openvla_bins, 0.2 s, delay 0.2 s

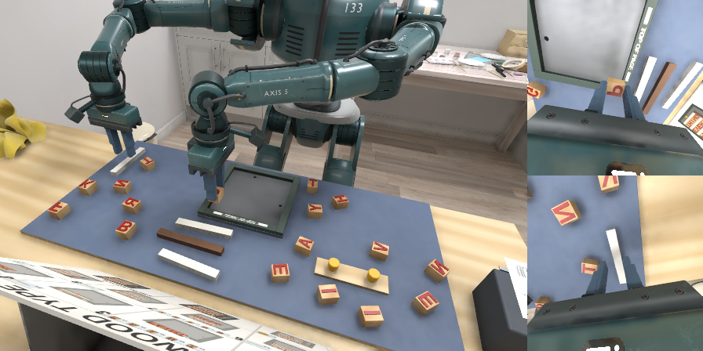R -356 -65 725, -5 78 62, -96 -22 19, 29. L -101 28 598, -5 79 61, -28 58 -77, 29. Base. Camera 1248, 5 -79 -61

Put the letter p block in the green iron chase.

128 128 128 128 128 128 66 127 129 130 128 129 129 52 128 128 128
